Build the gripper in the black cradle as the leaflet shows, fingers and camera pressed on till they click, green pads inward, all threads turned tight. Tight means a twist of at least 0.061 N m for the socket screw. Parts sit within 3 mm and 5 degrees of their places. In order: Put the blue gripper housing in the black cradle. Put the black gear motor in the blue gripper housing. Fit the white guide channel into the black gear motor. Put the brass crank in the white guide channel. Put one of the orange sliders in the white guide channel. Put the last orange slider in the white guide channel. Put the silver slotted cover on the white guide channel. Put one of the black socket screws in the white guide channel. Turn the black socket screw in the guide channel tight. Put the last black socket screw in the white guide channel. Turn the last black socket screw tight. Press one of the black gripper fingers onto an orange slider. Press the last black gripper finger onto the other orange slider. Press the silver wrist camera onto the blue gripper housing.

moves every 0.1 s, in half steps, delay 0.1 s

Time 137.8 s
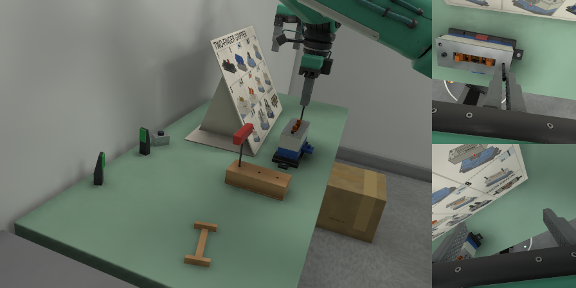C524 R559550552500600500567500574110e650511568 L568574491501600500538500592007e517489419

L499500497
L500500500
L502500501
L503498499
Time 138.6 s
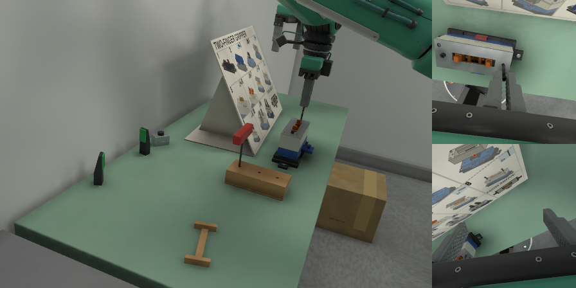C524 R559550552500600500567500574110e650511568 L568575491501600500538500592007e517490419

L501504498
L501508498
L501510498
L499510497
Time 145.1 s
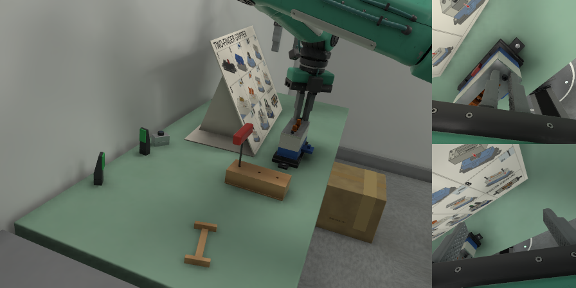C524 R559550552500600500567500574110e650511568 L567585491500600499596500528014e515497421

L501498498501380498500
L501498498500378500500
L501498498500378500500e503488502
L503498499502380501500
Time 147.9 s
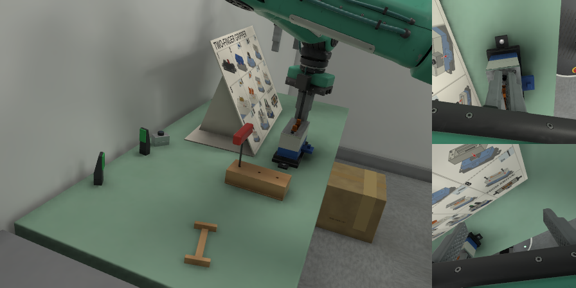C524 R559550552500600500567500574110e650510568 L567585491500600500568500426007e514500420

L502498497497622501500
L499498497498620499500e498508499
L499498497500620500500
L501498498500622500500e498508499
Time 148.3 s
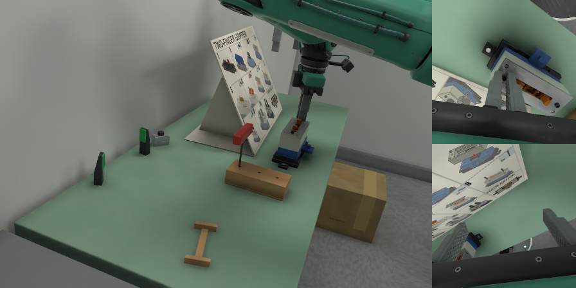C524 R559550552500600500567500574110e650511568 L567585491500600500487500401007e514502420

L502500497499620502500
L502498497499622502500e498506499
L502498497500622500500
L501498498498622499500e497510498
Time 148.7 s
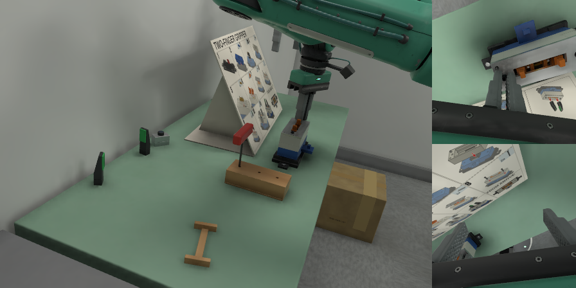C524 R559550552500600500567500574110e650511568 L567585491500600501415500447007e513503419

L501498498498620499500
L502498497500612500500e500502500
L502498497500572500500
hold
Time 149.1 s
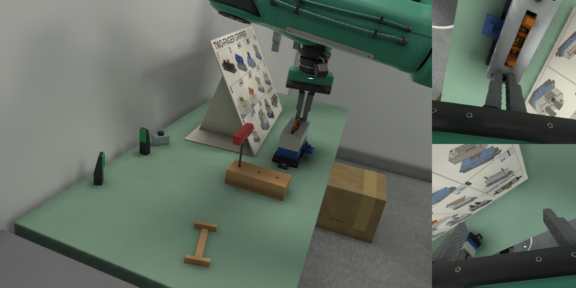C524 R559550552500600500567500574110e650511568 L567585491501600501404500529007e513504419

hold
L501498498500500500500
hold
L501498498500492500510
L499498497500450500507
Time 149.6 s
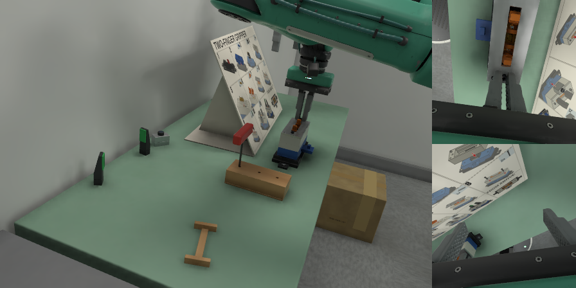C524 R559550552500600500567500574110e650511568 L568585491501600501409500541007e513504419

L499498497500406500500
L501498498500386500500e502494504
L501498498502380501500
L503498499502378501500
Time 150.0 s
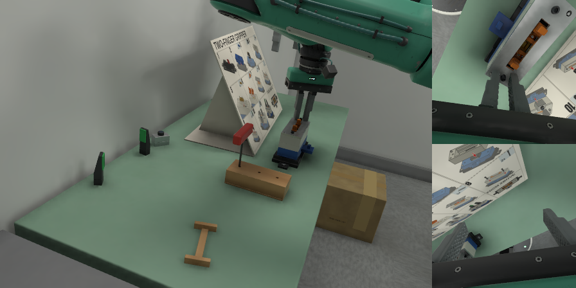C524 R559550552500600500567500574110e650511568 L567585491501600500401501487014e513504419

L503500499500380500500e503496506
L501500498500380500500
L501498498500378500500
L502498497500380500500e502494504
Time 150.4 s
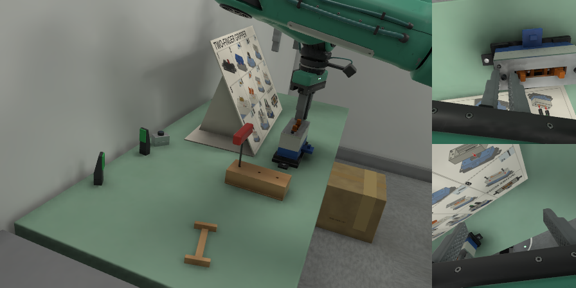C524 R559550552500600500567500574110e650511568 L567585491500600501447500415014e514502420

L501498498500380500500
L501498498502380501500
L501498498502378501500e504490505
L501498498500378500500
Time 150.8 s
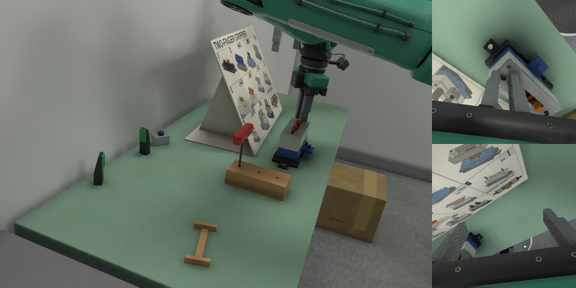C524 R559550552500600500567500574110e650511568 L567585491499600500531500405014e514501420

L501498498500380500500
L501500498500380500500e502496504
L501498498500378500500
L501498498502378501500e502492501
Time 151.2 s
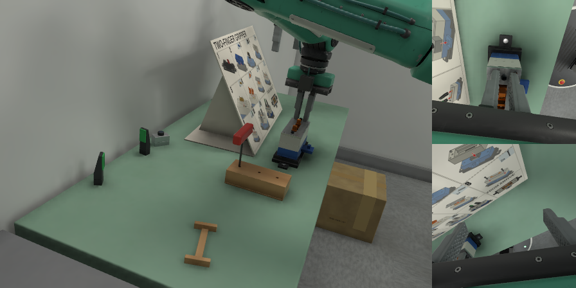C524 R559550552500600500567500574110e650511568 L567585491499600499593500463014e515499421

L501498498502378501500
L501498498503380499500e503490502
L501498498501380498500
L501498498501380498500e505488503
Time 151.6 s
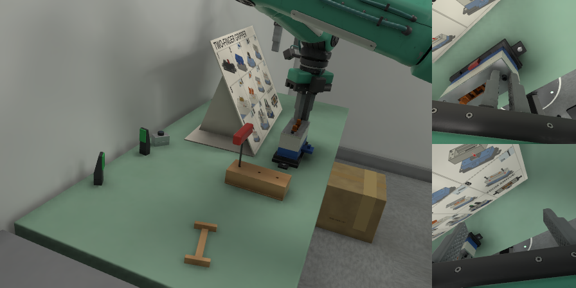C524 R559550552500600500567500574110e650510568 L567585491500600499588500548014e515497421

L503498499500380500500
L503498499502380501500
L501498498502378501500e503490502
L499498497501380498500
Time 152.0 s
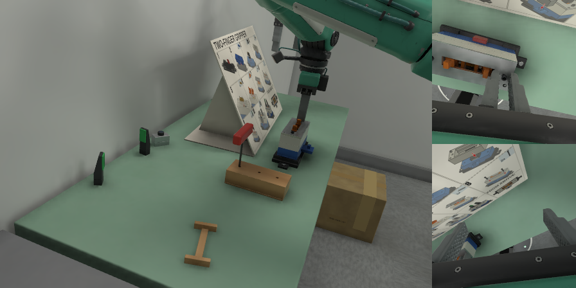C524 R559550552500600500567500574110e650510568 L568585491501600500519500598014e516494421

L501498498501386498500e507486504
L501498498500428500500
L501498498500472500500
hold
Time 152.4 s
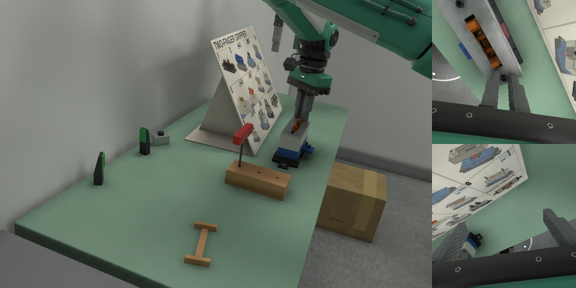C524 R559550552500600500567500574110e650511568 L567585491501600500448501585014e517491422

hold
L501498498502550501486
L503498499499598502500
L501498498499620502500e495520501
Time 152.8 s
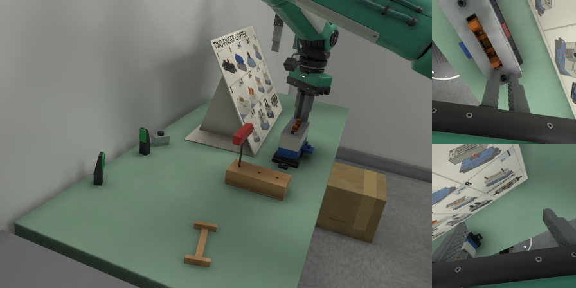C524 R559550552500600500567500574110e650511568 L567585491501600500457500590007e517492421

L501498498500620500500
L502500497500620500500e497514501
L502500497498622499500
L502500497497622501500e498514503
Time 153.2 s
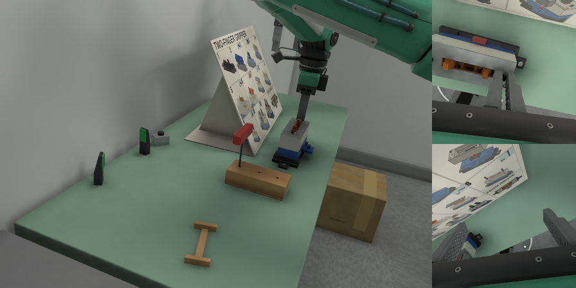C524 R559550552500600500567500574110e650511568 L567585491501600500541500591006e516495421

L502500497497622501500
L500500496499620502500e497512501
L500500496500620500500
L500500496497622501500e497510501
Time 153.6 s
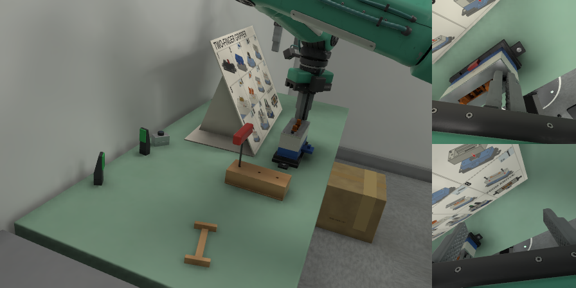C524 R559550552500600500567500574110e650511568 L568584491500600500596500527006e515498421

L500500496497620501500
L500500496499620502500e497512501
L500500496499622502500
L499500495499620502500e498508499
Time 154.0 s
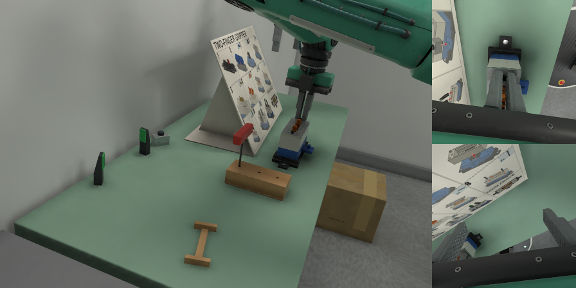C524 R559550552500600500567500574110e650511568 L568584491500600500582500443006e514500421

L499500495497620501500
L498500496497620501500e498506499
L498500496500620500500
L499500497500620500500e498506499
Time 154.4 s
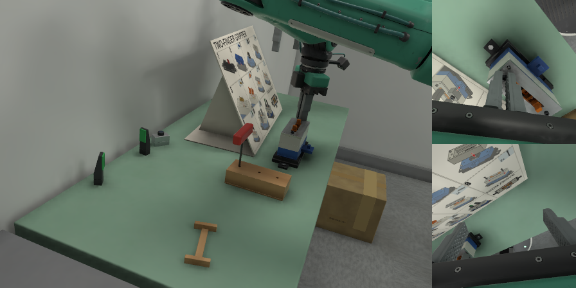C524 R560550552500600500567500574110e650511568 L568584491499600500509500400006e514501420

L499500497499618502500
L499500497499622502500
L499500497500622500500e498508496
L501500498500620500500
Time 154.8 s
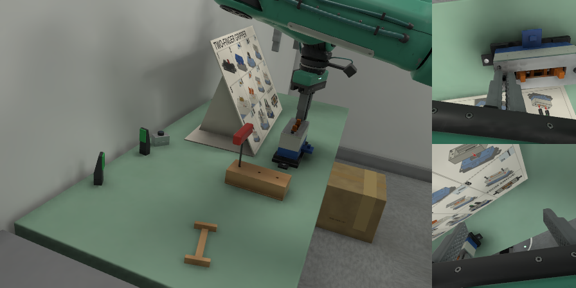C524 R559550552500600500567500574110e650510568 L568585491500600501429500429006e513503420

L501500498500620500500
L501500498500622500500e498508499
L501500498500614500500
L503500499500574500500
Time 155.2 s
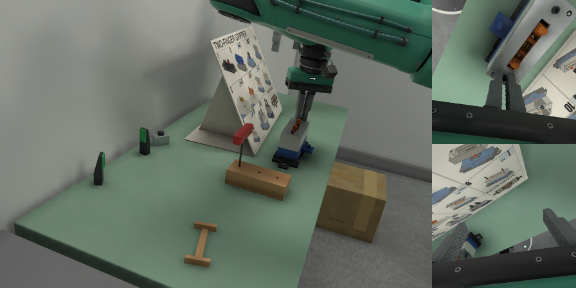C524 R559550552500600500567500574110e650511568 L567585491500600501400500509006e513504419

hold
L503500499500504500500
hold
L501500498500492500510
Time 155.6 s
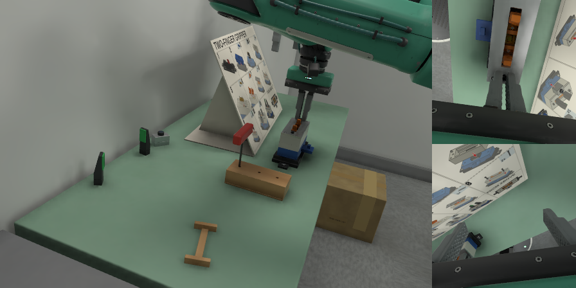C524 R559550552500600500567500574110e650511568 L567585491501600501408500540006e513505419

L501500498500452500508
L501500498500406500500e502494504
L501498498500384500500
L501496498500380500500
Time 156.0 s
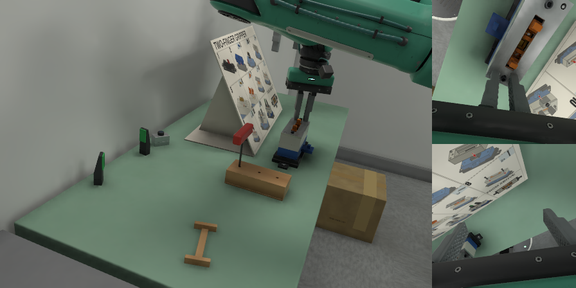C524 R559550552500600500567500574110e650511568 L567585491500600501400500497014e513505419

L503498499502380501500e501496503
L501498498502378501500
L501498498500380500500e502492504
L501498498500380500500
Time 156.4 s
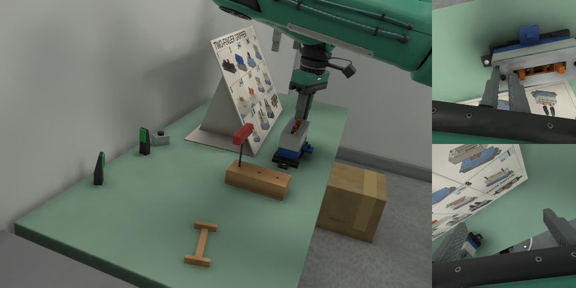C524 R559550552500600500567500574110e650510568 L567585491500600501438500421014e513503419

L501498498500380500500e505494507
L501498498500380500500
L501498498502378501500e502494504
L501498498502378501500
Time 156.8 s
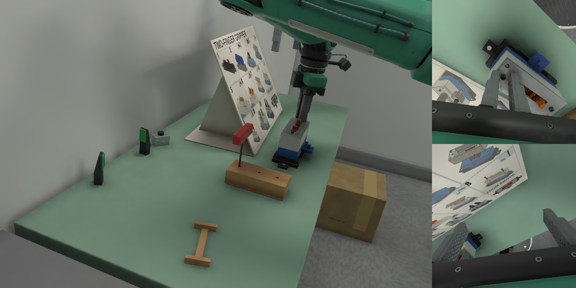C524 R559550552500600500567500574110e650510568 L567585491499600500521500402014e514502420

L501498498500380500500e504492505
L501498498500380500500
L501498498502380501500e504492505
L502500497503378499500
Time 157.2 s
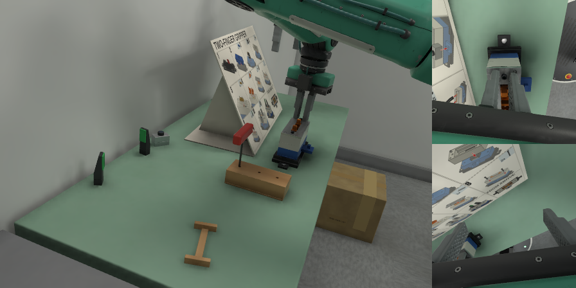C524 R559550552500600500567500574110e650511568 L567585491499600499588500453014e515500421

L501498498501378498500e502492501
L501498498501380498500
L503498499500380500500e504490505
L503500499500378500500
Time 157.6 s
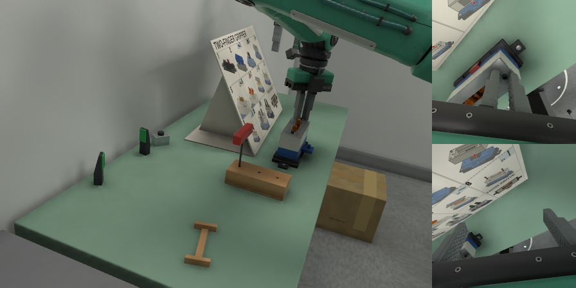C524 R559550552500600500567500574110e650510568 L567585491500600499592500538014e515498421

L501498498500378500500e503490502
L501498498502380501500
L501498498502382501500e503488502
L501498498501380498500
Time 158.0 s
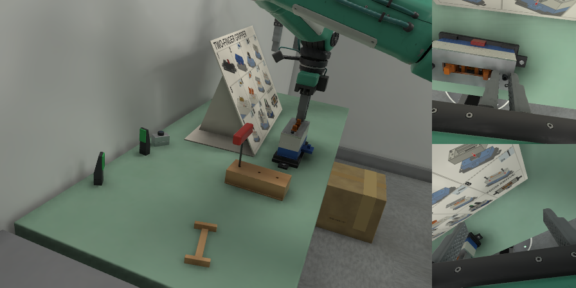C524 R559550552500600500567500574110e650511568 L567585491500600499530500596014e516495421

L501498498501378498500e507486504
L501498498502386501500
L503498499502430501500
L501498498500474500500
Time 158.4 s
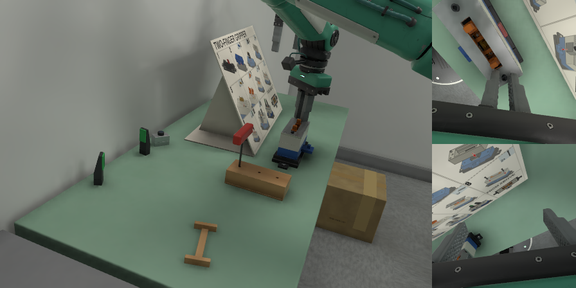C524 R559550552500600500567500574110e650511568 L568585491501600500450500587014e517492422

hold
L501498498500500500500
hold
L501498498500508500486
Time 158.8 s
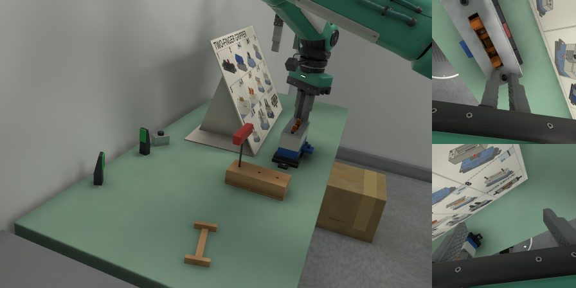C524 R559550552500600500567500574110e650511568 L567585491501600500446500584014e517491422

L501500498500550500500
L501500498500592500500e496516500
L501500498500616500500
L501500498500622500500e496516500
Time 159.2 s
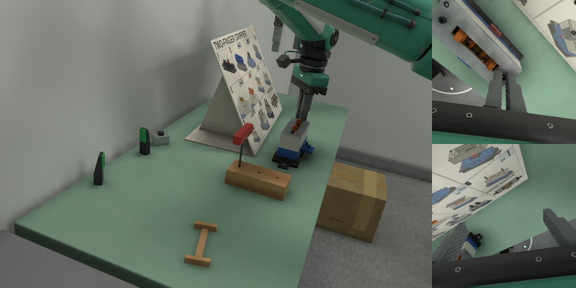C524 R559550552500600500567500574110e650511568 L567584491501600500487500599007e517493421

L502500497500620500500
L502500497499622502500
L500500496499622502500e498514503
L500500496497620501500
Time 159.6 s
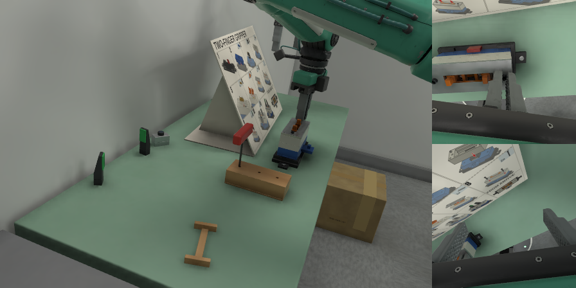C524 R559550552500600500567500574110e650511568 L568584491500600500568500573007e515496421

L500500496497622501500e496514500
L500500496497620501500
L500500496499620502500e499510502
L500500496499620502500
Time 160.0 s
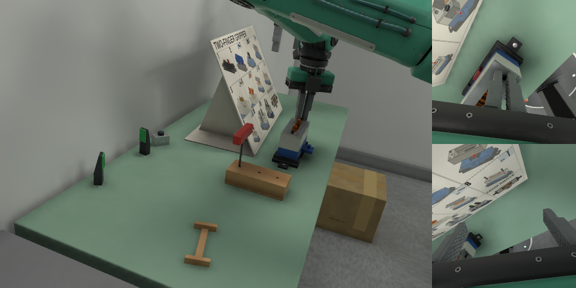C524 R559550552500600500567500574110e650510568 L568584491500600500600500494007e515499421

L500500496499622502500e499510502
L500500496497622501500
L500500496497620501500e499506502
L499500497499620502500
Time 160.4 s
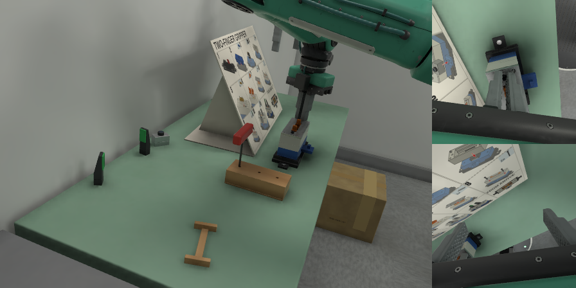C524 R559550552500600500567500574110e650510568 L568585491500600500559500419007e514500420

L499500497500620500500
L499500497500620500500e498510499
L499500497500620500500
L499500497499620502500
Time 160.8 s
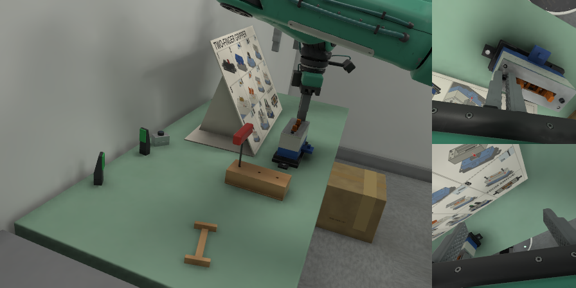C524 R559550552500600500567500574110e650511568 L568585491500600500476500403007e514502420

L499500497499622502500e498506499
L501500498500622500500
L501500498500620500500e498506499
L502500497500620500500
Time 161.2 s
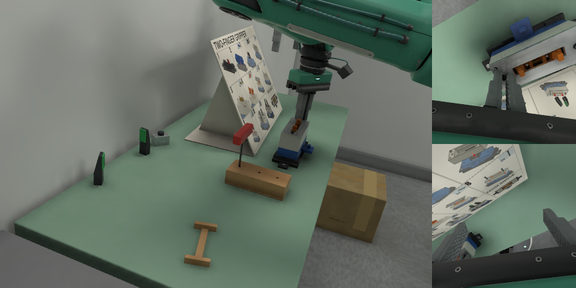C524 R559550552500600500567500574110e650511568 L567585491500600501410500457007e513503419

L502500497500620500500
L502500497500614500500e501510503
L501500498500574500500
hold
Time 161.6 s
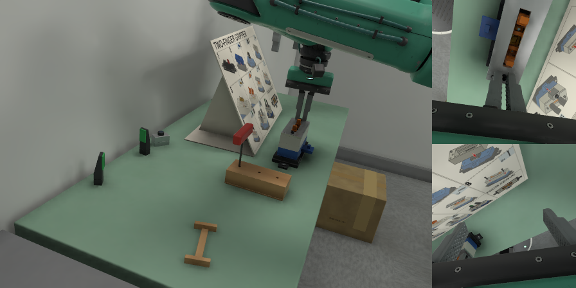C524 R559550552500600500567500574110e650510568 L567585491501600501407500536007e513505419

L501500498500504500500
hold
L501500498500492500510
L501500498500452500507
L501500498500406500500e502496504
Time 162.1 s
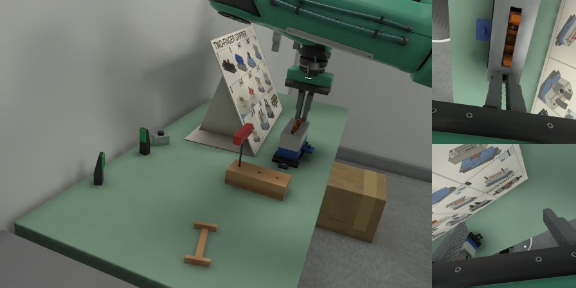C524 R559550552500600500567500574110e650510568 L567585491501600501408500539009e513505419

L501498498500384500500
L501496498500380500500
L503496499502378501500e502494504
L501498498502380501500
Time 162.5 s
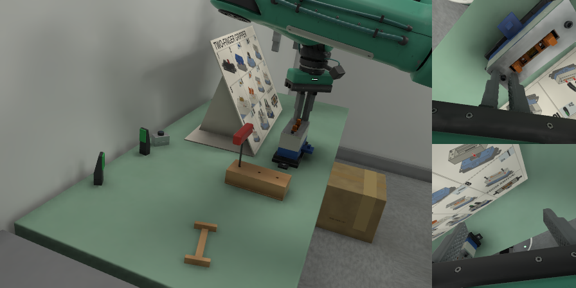C524 R559550552500600500567500574110e650511568 L567585491500600501406501465014e513504419

L501498498500380500500e502492504
L501498498500380500500
L501498498500380500500e505492507
L501500498500378500500
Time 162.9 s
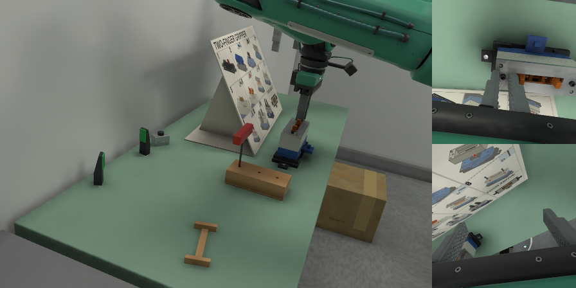C524 R559550552500600500567500574110e650510568 L567585491499600501466500406014e514502420

L501498498500378500500
L501498498500380500500e502494504
L501498498502380501500
L501498498502380501500
